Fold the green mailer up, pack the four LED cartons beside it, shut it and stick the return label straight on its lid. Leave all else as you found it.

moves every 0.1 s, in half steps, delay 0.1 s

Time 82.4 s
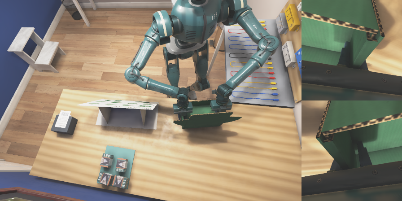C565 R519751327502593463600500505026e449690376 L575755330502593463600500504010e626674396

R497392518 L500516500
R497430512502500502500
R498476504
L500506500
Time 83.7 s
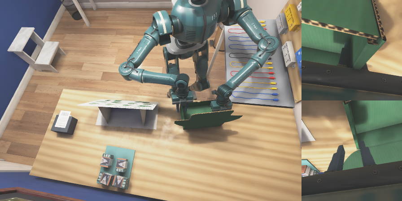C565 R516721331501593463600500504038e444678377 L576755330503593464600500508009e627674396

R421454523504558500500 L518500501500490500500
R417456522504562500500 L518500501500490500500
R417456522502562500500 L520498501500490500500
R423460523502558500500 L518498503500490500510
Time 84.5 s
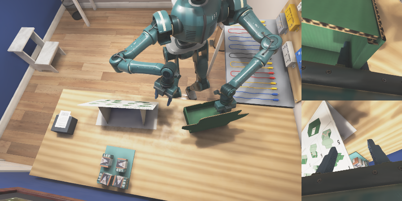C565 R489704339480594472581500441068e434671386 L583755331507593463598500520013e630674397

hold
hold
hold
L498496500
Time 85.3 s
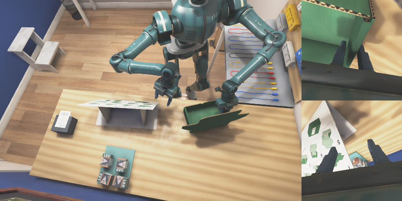C565 R489704339480594472581500441068e434671385 L583745333507593464598500520026e632669398

L532414541500502502500
L564440557502502506500
L583458566502502510500
L589462570502504510500
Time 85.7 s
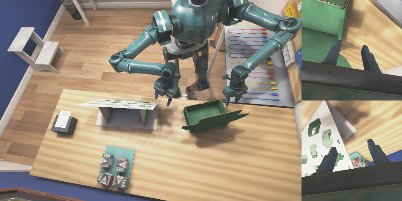C565 R489704339480594472581500441068e434671386 L591728343504593464598503519050e643657405

L591464572502504510500
R500500500 L591464572502504510500
L591466570504504508500e575498613
L585468566504504508500e559504609
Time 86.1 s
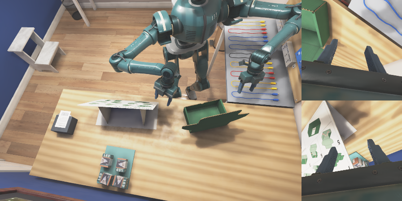C565 R489704339480594472581500441068e434671386 L611720358496593464598510516062e664656427

L552480542e535504572
L519494515
hold
hold
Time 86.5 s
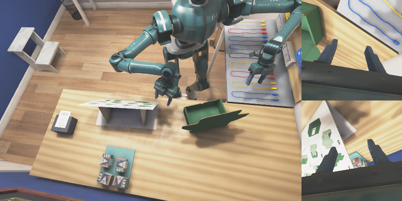C565 R489704339480594472581500441068e434671386 L620716365493593465598513515062e672656442

hold
hold
L502500500
R500500500
L502500502
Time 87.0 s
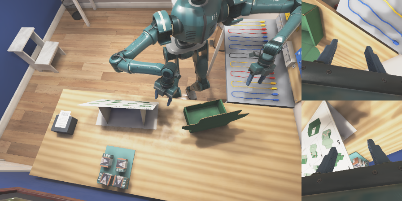C565 R489704339480594472581500441068e434671386 L620716365493594465598513515062e672656441

hold
hold
hold
R500496500 L500496500
R500482500e500482500 L500484500e500484500
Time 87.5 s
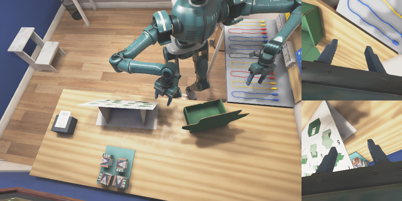C565 R489704339480594472581500441068e434671386 L620716365493594465598513515062e672656442

R500466500e500464500 L500468500e500466500
R500454500e502456498 L500454500e500456502
R500456500e502462498 L500454500e500462502
R500462500e502466498 L500460498e502466502
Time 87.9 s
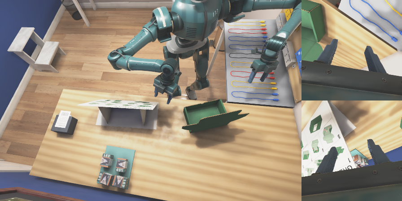C565 R489696339480594472581500441068e434665385 L620708366493594465598513515062e672650442

R500464500e500464500 L500464498e502464500
R500460500e500458500 L500460500e500460500
R500462500e500462500 L500464500e502462502
R500474500e498466502 L500476500e502466500
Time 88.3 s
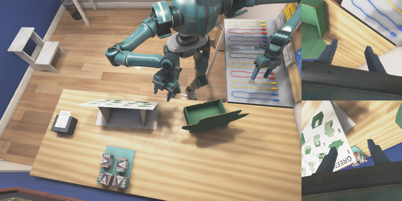C565 R489687339480594472581500441068e434656385 L620700365493594465598513515062e672642442

L500490500e502480500
R500500500
hold
hold
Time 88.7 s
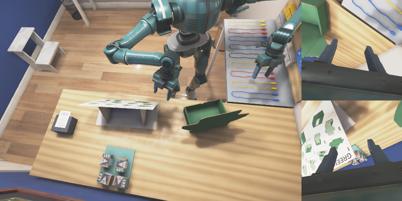C565 R489685339480594472581500441068e434652386 L620698365493594466598513515062e672638442

hold
B500499501
B498497504
B496493510
B494489516
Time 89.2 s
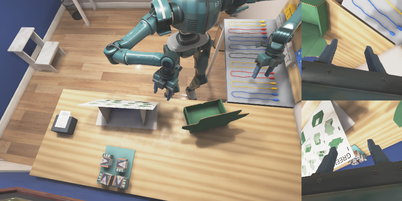C565 R489685339480594472582500442068e434652385 L620698366493594465598513516062e671638442

B492485522
B489481528
B487477534
B486473539
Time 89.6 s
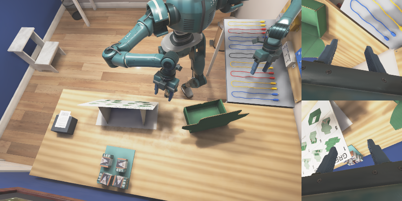C565 R491685337482594470586500448068e432652380 L619698374496594465597513523062e666638452

B485470543
B483467547
B482465551
B481463553
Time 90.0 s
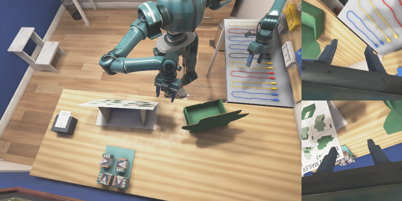C565 R494685334486594468592500460068e430652370 L616698388500594465593513535062e653638471

B481462555
B481461556
B480461557
B480461557
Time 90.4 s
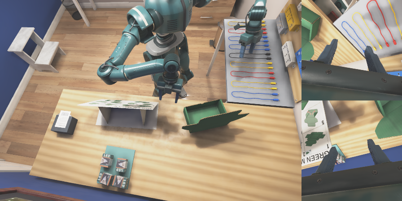C565 R498685331492594466597500476068e430652356 L610698405506594465586513550062e632638492

B480461556
B481462555
B482464552
B483466549
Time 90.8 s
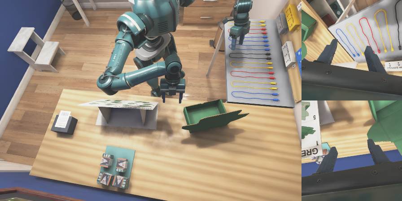C565 R503685329497594465600500492068e431652342 L601698420512594467576513564062e608638511

B484468546
B485471542
B487475537
B488479531
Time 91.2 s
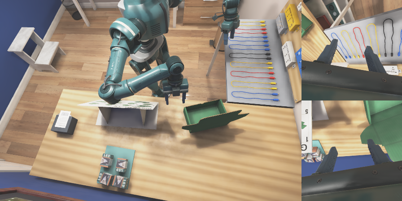C565 R507685328502594465600500506068e434652331 L592698431517594469567513573062e586638522

B490483526
B492486520
B495490514
B497495508
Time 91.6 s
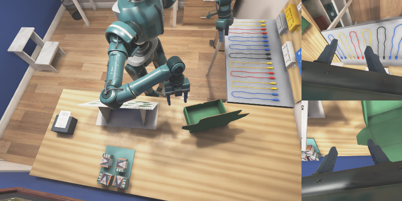C565 R509685328505594466599500513068e437652324 L586698437519594470561513578062e572638528

hold
hold
hold
hold
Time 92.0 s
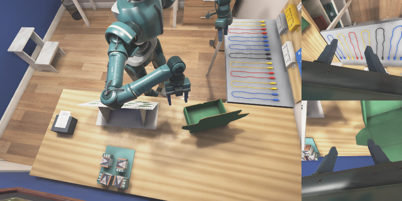C565 R510685328505594466599500514068e437652323 L586698438519594470560513579062e570638529

R474518456501504499500
R450538413503510500500
R437546391503512500500
R439546393503512500500
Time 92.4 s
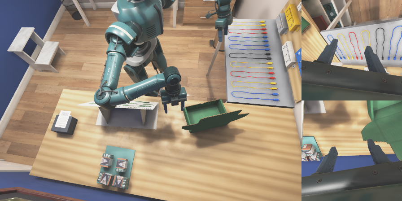C565 R503690316503594467600500509068e430653324 L586698438519594470561513579062e570638529

R439544395503512500500
R439544395501514499500
R437546397500516500500
R437546397500516500500
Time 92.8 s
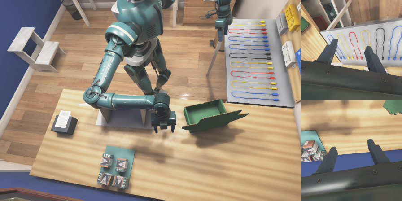C565 R489700293500595468600500500068e417654327 L586698438519594470561513579062e570638529

R439544395501514499500
R434544399501514499500
R415546426500510500500
R398546454
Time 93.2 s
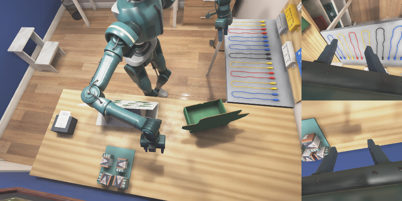C565 R475710271497595470599500489068e413655328 L586698438519594470560513579062e570638529

R385546469
R382546475
R383548476
R383548476
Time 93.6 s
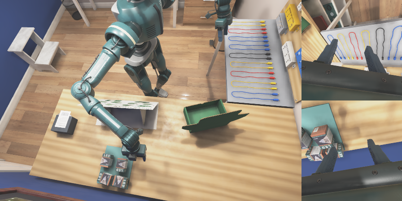C565 R450720264496595469599500489068e402652334 L586698438519594470561513579062e570638529

R387552478
R400552479499502499500e481500512 Le500498500
R439534486
hold
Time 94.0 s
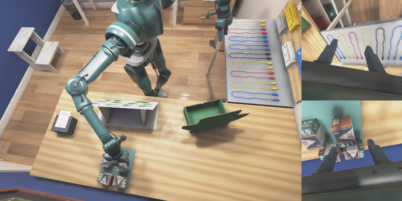C565 R427731260496595469599500488068e395650338 L586698438519594470560513579062e570638529

R499500501
hold
R500500500
hold
hold
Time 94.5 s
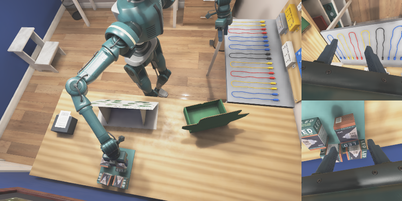C565 R426732259497595469599500488068e395650338 L586698438519594470560513579062e570637529

R503502500
hold
hold
hold
R492524497
